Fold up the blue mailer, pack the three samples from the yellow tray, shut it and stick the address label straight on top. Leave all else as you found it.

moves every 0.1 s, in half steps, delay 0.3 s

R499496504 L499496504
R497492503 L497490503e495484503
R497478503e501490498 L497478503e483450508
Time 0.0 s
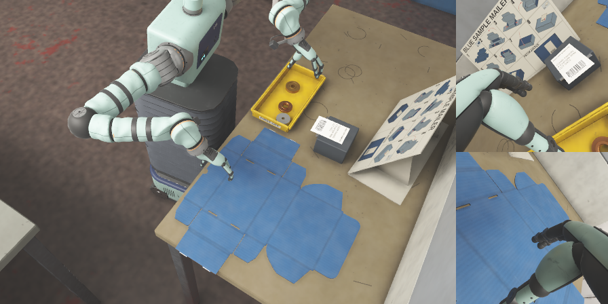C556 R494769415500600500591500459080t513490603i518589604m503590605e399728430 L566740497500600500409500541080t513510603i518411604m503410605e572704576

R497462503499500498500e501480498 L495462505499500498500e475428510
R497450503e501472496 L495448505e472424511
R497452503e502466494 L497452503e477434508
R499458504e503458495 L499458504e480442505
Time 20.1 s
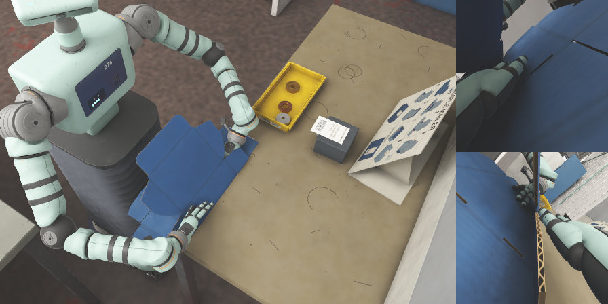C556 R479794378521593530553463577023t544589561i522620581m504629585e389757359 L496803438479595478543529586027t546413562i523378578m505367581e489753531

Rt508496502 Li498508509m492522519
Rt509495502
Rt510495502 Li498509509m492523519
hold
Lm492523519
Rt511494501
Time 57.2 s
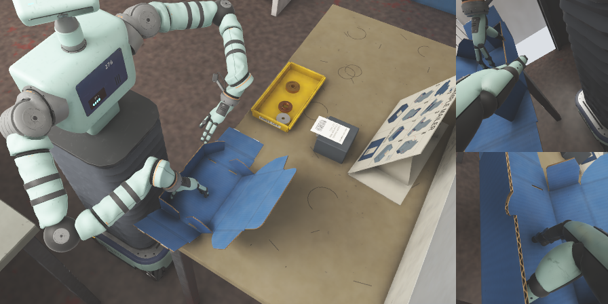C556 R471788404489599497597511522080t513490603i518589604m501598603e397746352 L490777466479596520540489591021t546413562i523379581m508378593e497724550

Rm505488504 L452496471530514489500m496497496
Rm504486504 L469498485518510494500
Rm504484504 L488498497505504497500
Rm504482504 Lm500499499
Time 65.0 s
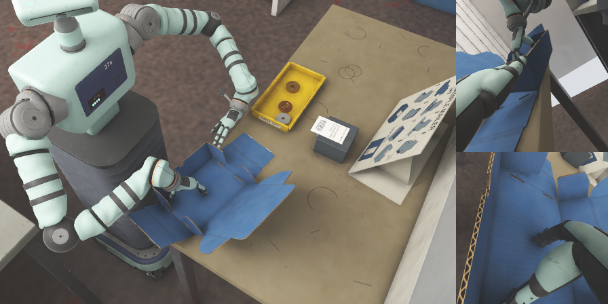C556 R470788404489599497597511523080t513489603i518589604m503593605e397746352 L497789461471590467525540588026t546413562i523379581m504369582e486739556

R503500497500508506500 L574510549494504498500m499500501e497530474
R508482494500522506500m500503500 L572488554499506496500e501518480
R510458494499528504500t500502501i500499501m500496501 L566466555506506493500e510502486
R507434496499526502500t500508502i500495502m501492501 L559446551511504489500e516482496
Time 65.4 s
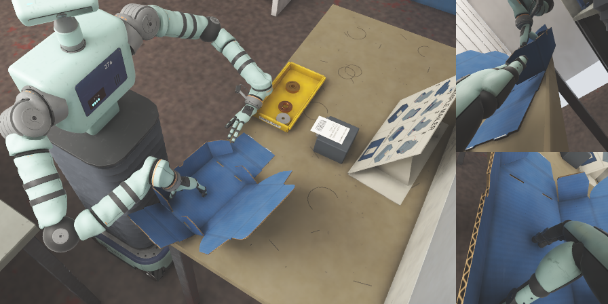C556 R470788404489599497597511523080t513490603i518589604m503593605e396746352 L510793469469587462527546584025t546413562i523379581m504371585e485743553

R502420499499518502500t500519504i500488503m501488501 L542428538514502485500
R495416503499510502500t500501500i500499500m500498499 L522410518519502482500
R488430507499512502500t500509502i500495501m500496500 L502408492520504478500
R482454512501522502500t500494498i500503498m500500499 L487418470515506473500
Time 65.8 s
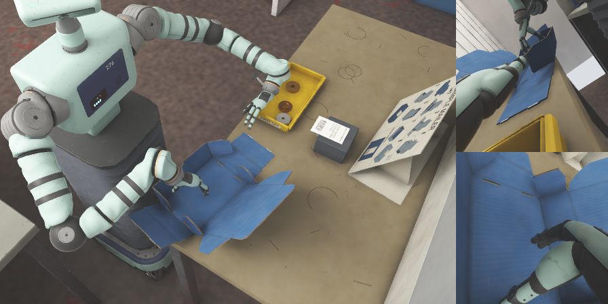C556 R473778403487599500599513503080t513494604i518585605m503589606e401743351 L527786482473590467533541585025t546413562i523379581m503371585e487744550

R481478518503530505500t500498500i500501500m500499500 L477436453510508472500
R478494521502532507500t500511501i500493501m500495500 L470456440502512469500
R475500522503532505500t500499499i500498500m500496500 L466468433498514468500
R475502524503532505500t500508501i500494501 L462472432498514470500
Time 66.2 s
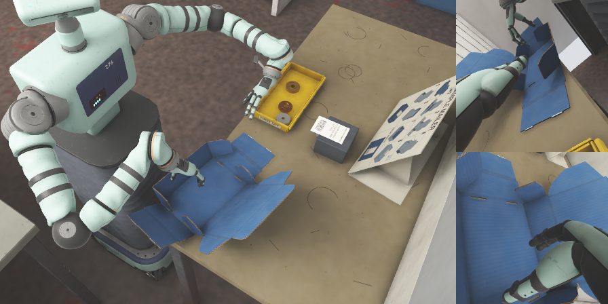C556 R470765405485599502598515490071t513500606i518581606m503585605e407733349 L528768480490597479542523588025t546413562i523379581m503371586e490733555

R475502524502532507500t500492498i500505499m500499500 L463472430496514470500
R475502524502532507500t500499500i500501500m500498500e529484514 L463474430496514468500
R475502522503534505500t500511500i500493500m500494500 L462474432496514468500
R475504522503534505500t500500499i500499499m500497500 L462472432496512468500
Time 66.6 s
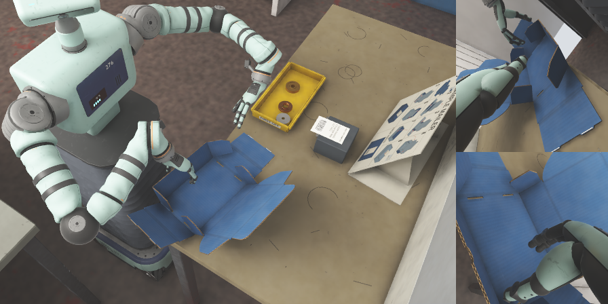C556 R466766411482598508592520467063t513504606i518578607m503581605e413730351 L521762465511597479555511583025t546413562i523379581m503371586e492732552

R475504522501532504500m500497500 L464474433498512468500
R475502522503532505500t500495499i500502499 L464474433498514468500
R481500518503526505500t500506500i500496500m500496500 L470480449496512476500
Rt500500499i500499500m500499500 L484488475
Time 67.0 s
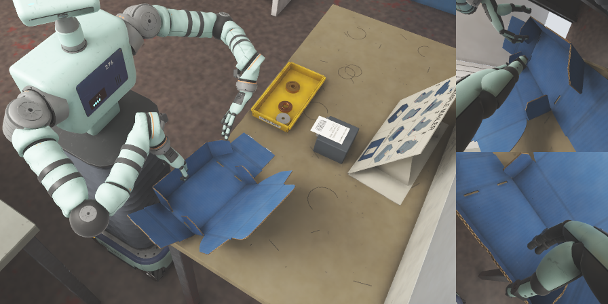C556 R461767415481597514582523447055t513508606i518575607m503577605e419725354 L515757452530592476563500578025t546413562i523379581m503371586e496733545

Rt500505500i500497500m500498500
Rt500496500i500501500m500502500 L498498501500500500500
Rt500497500
hold
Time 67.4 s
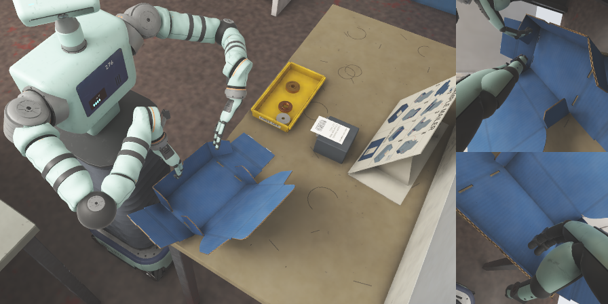C556 R458768419481597518571526434057t513505605i518575606m503575605e425719356 L510753441543586472568490573025t546413562i523379581m503371586e500733536

R496498499
R492498498 L496496501
L495496503
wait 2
L498498499
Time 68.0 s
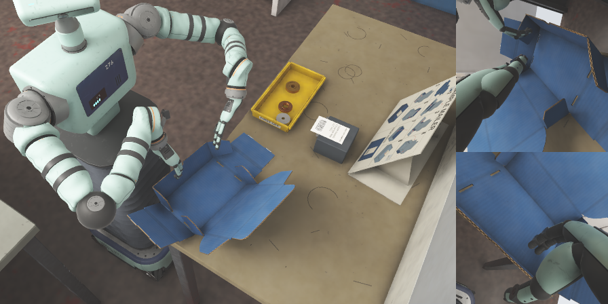C556 R457768419481597518571526434061t513502605i518576606m503577605e424719356 L510753441543586472568490573025t546413562i523379581m503371586e500733537

Lt505503502i499502503m500501501
Lt518520512i498510510m500508507
Lt516545528i496521518m500517514
Lt494568538i496527519m500529517
Lt457578530m500528512
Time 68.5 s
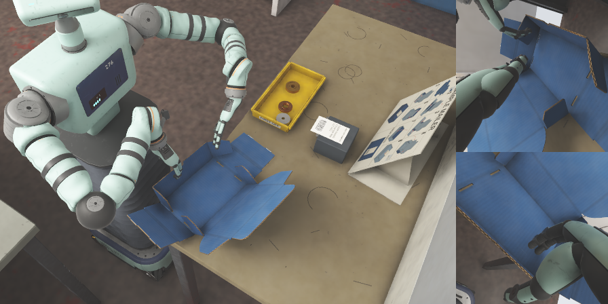C556 R457768419481597518571526434061t513502605i518576606m503577605e424719356 L510753441543586472568490573025t547413563i522380582m503371586e499733537

Lt455558516i499513506m500520506
Lt467532503m500511502
Lt487515497
Lt491506498
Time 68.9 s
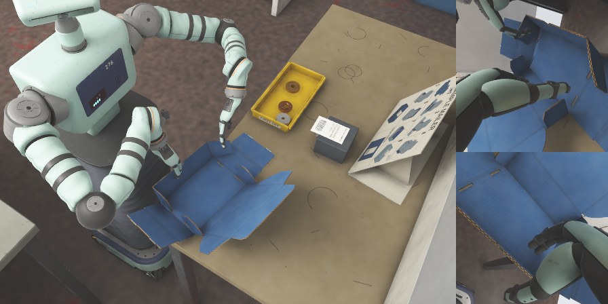C556 R457768419481597518571526434061t513502605i518576606m503577605e424719356 L510753441543586472568490573062t550476602i518405602m503399603e499733537

hold
hold
hold
hold
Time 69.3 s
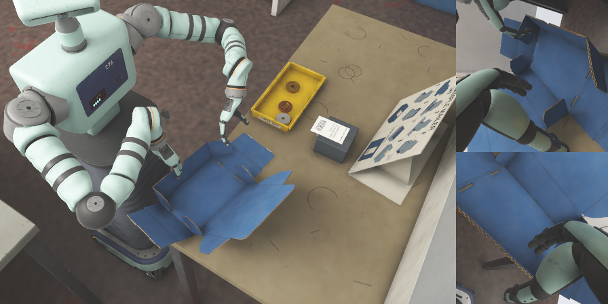C556 R457768419481597518571526434061t513502605i518576606m503577605e424719356 L510753441543586472568490573080t517510604i518411604m503410605e499733537

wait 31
Lt502499500i500499500
Lt521487502i501492497m500496499
Lt544462494i502483491m500486497
Lt548437479i503478485m500473490
Lt524424463i503480484m500472487
Lt492435463m500477485
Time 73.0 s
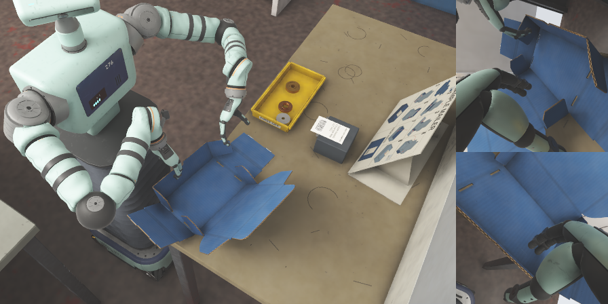C556 R457768419481597518571526434061t513502605i518576606m503577605e424719356 L510753441543586472568490573080t518508604i518408603m503409605e499733537

Li502492492
Lt488485490i501495494m500494493
Lt493495497
R498494499t500497500i500503500m500503500 L501500502501496502500t496497499
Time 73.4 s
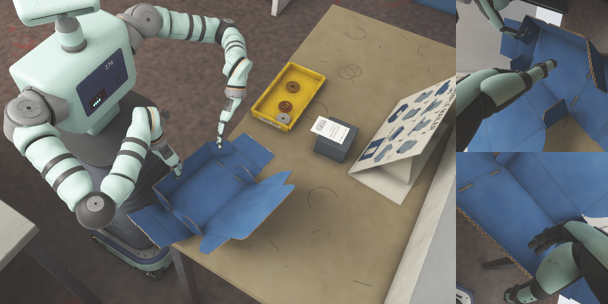C556 R457768419481597518571526434061t513502605i518576606m503577605e424719356 L510753441543586472568490573036t564430573i521387589m503378592e499733537

R496484499 L516510508506486508500i500496496
R499480498500498500500t500495500i500505500m500504500 L527518514511476513500t498499500
R505482495499488498500m500503500e493508494 L531520515513474514500
R510488492500478494500t500497500i500503500m500503500 L533518515513474514500i500500499
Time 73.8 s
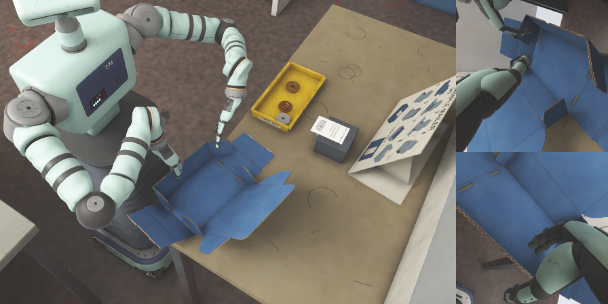C556 R457768419481597518571526434062t513502605i518577606m503577605e424719356 L511753441542586473567490573023t549414563i522384587m503372586e499733537

R511496489498472491500 L531518515512474516500i500500499
R514500485498468491500t500498500i500502500m500502500 L531520515512474516500i500499498
R514504485498466491500 L531520515513474514500
R514504485498464491500t500498500i500502500m500502500e456556493 L531518515513474514500
